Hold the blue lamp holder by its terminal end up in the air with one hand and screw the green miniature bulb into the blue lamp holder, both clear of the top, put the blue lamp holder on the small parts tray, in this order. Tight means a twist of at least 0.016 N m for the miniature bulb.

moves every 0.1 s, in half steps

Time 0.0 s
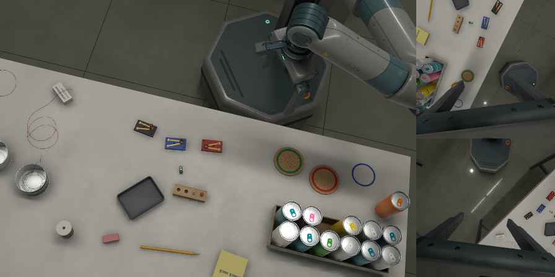C567 R467751473500600500537500407128e488696555 L571765396500600500463500593128e649723375

R502498503500500500493 L501498502500500500492
R505504494497504500500 L489508499500502503500
R514514479492512496483 L468522494501506507484e485514494
R524526459485524494500 L440544488500512513500e480522490
R532538443480534490489 L415562482500518520487e470526490
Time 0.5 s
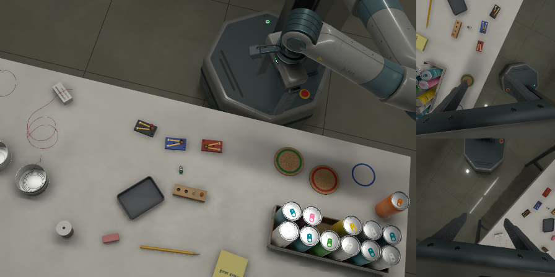C567 R469754469502600495529495405098e487697555 L565769395496600500467498594095e647724375

R537544431477540487500 L396576477498522524500
R541548425476542486488 L386580474498524527487
R543548421475542484500 L384582474496526528500e463518491
R541548423475542481489 L384582474496526528486e463516491
R543548421475542481500 L384584474495526529500e458512492
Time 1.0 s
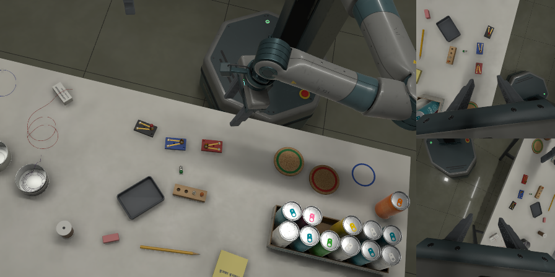C567 R477764453509597478499478402075e485704552 L542786389480598501484495599067e640728373

R541546423476542478490 L382584472495524529487
R540546424477540477500 L382584472493524531500
R538542428477538477495 L384584474493524531493
R534538436481534479500 L395586475491522527500e447528493
R531530448484528482500 L411590480493518523500e448528495
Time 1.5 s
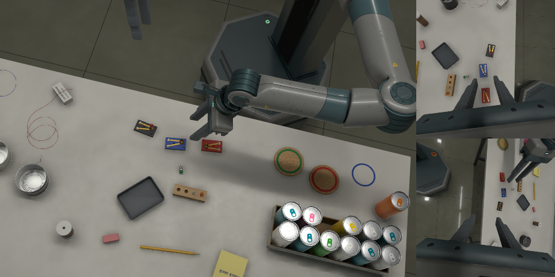C567 R484772439515592463472468409060e483712550 L521802383464593502500497600047e630729371

R521520466490518487500 L439588487495512516500e456528496
R514508482494510492500 L465578494e468522497
R506502495 L487554500e479514499
L497530502498500504500
hold
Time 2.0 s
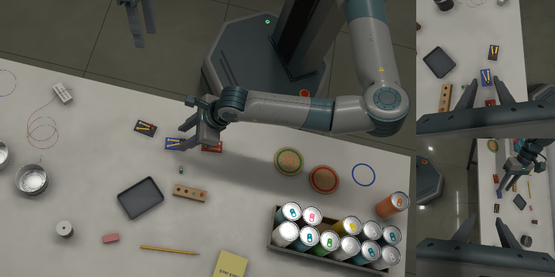C567 R487775435517589458463466414060e483715548 L513817381458591502505500600047e624733371

hold
L501498502
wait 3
R504496505 L502494503
hold
hold
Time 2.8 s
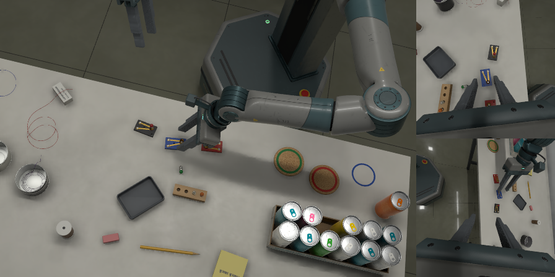C567 R487775435517589458463466414060e483715549 L514817381458591502505500600047e624734371

L501496504
hold
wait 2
L501514502
L501532502500500500497
L501546502
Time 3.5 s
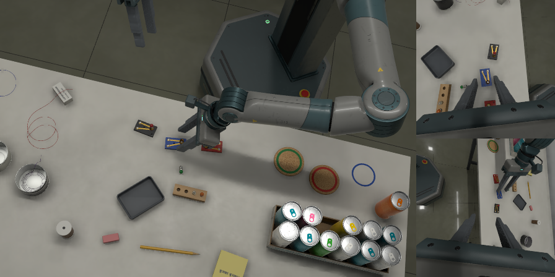C567 R487775435517589458463466414060e483715549 L513819381458591502505500600047e624734371

L501548502
L501534502
L501518502
hold
R501496504 L502500503
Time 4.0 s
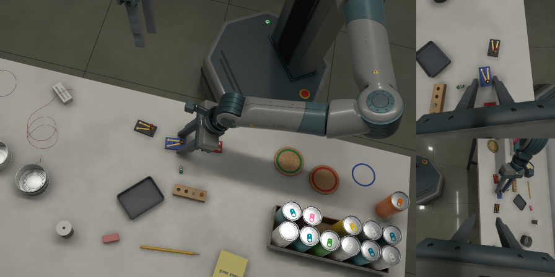C567 R487775435517589458463466414060e483715549 L514825381458591502505500600044e622736370

hold
L502498503500500500460
R502498503 L501498502500500500460
L500496503500500500460
hold
hold
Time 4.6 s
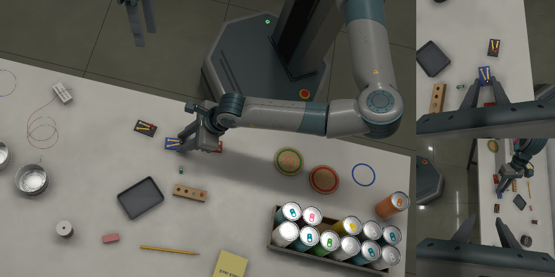C567 R487775435517589458463466414060e482715549 L514825381458591502505500600034e622736370

hold
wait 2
L502474503
L501450502500502500500
L501432502500508500500
R503498500 L501432502499518498500
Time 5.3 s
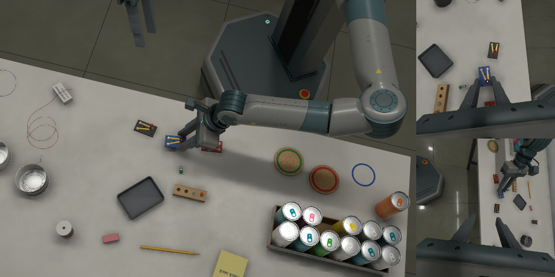C567 R487775435517589458463466414060e482715549 L513820381458591503506500600034e624735370

R508504491496506495500 L500446503496530498500
R514512476493514491496 L500464503496540498500
R522524460489522483500 L499476506496544501500
R528532445486528478500e500534480 L499482506496546501500
R533536439484532472500 L501484504497546502500
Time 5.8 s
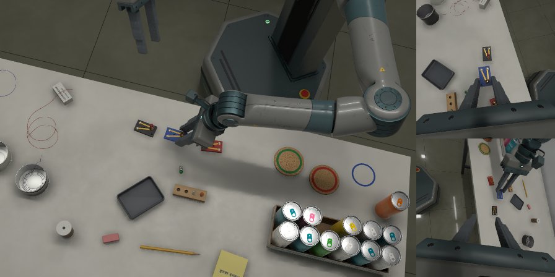C567 R490778429519586452452466419056e482718547 L513812381460591511531502595034e624734371

R535536435482534471496 L501484504497548502500
R535536435483534468500 L501484504497548502500
R537538433481532466500 L501484504496548505500
R534536433483532465500 L499484506496548505500
R534536433483532465496 L500484503498548507500
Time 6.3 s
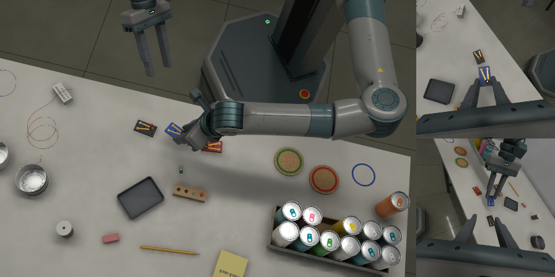C567 R497786416525575438428472437052e482728543 L513810382463590522560505580034e622734370

R535536435483530465500 L501484504498548507500
R535536435483528465500 L501486504499546508500e478496502
R534540436487522470500 L501486504499544511500e480500500
R533544434490516477500 L500484503499542511500
R529542440 L500486503499536508500
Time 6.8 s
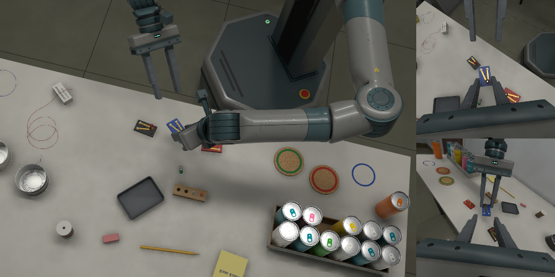C567 R503793403528563428414484452048e485740536 L513807382466589531580510559034e619734371

R524538449 L501490502501528507500
R516524468499502498500 L501494504501518504500
hold
R503502498
hold
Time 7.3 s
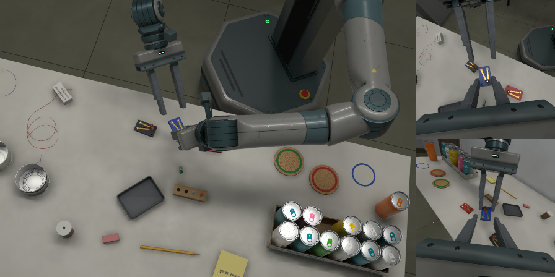C567 R507800395529561426412487455048e489745529 L513806382468587537588513545034e618735371

hold
hold
R507508489498500501497
R512518476497500500496
R516526465
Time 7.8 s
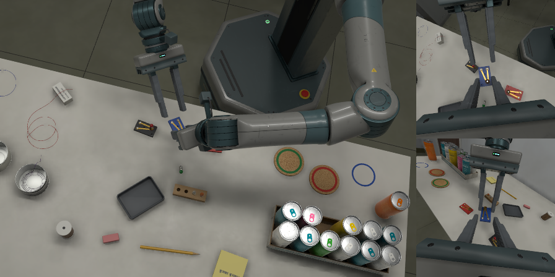C567 R508801393529561426412486455044e490747528 L513806382468587537588513545034e618735371

R515526463
R512516473
R507508487
hold
hold
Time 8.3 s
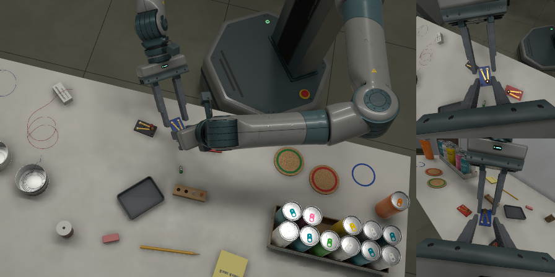C567 R510805388529560426412487455044e494751523 L513806382468587537588513545034e618735371

hold
R502496503498500501460
R502496503500500500460
R501496504500500500466
hold
hold
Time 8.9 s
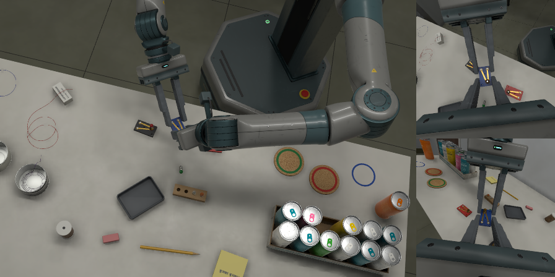C567 R510805388529560426412487455034e494751523 L513806382468587537588513545034e618735371

hold
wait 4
L501496502497500500512
hold
hold
L502496503500500500500
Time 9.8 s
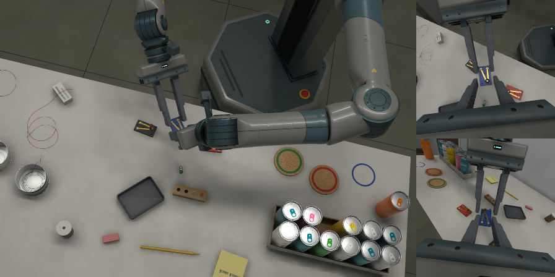C567 R510805388529560426412487455034e494751523 L513806382469588536588513545046e618735371

L506486498
L513466490
L516452475502504499495
L515452458504514495500
L510470441505524491489
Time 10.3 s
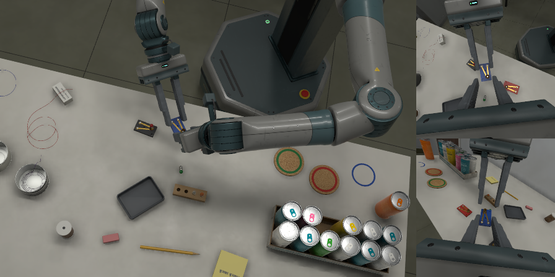C567 R510805388529560426412487455034e494751523 L515800377471588538590511542033e619734371

L500490432510534487500e399494513
R500498503 L496512432512540486493
L494526436513540487500
L495548451510534490500
L497574467
